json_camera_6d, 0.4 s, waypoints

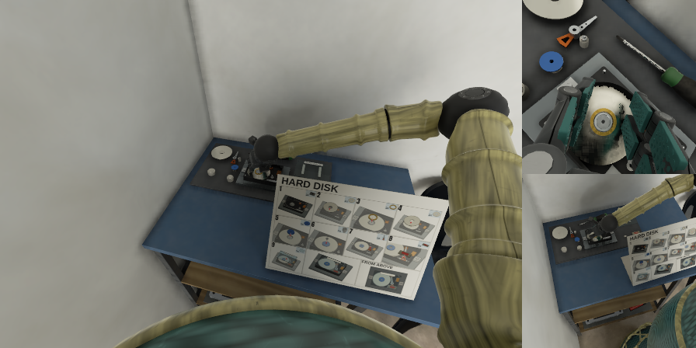R -12 -38 923, -14 17 98, 97 -19 17, 44. Base. Head -8 46. Camera 701, 0 -70 -72
{"arm": {"position": [-0.012, -0.038, 0.923], "rotation": [-0.217, -0.967, 0.136, 0.966, -0.192, 0.175], "gripper": 0.044}, "base": [0.000, 0.000, 0.000], "head": [-0.134, 0.800]}

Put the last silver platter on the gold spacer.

{"arm": {"position": [-0.012, -0.052, 0.909], "rotation": [-0.217, -0.967, 0.136, 0.966, -0.193, 0.175], "gripper": 0.044}, "base": [0.000, 0.000, 0.000], "head": [-0.134, 0.800]}
